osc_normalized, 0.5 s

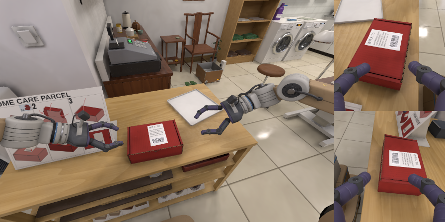R 393 -242 198, 13 86 -49, 99 -5 16, 55, tips 0 -36 146, 0 36 147. L 431 74 187, 16 -80 -58, -98 -21 1, 55, tips 0 36 146, 0 -36 146. Base. Camera 102 -23 582, 70 -19 -68, -27 -96 0

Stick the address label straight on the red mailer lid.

done
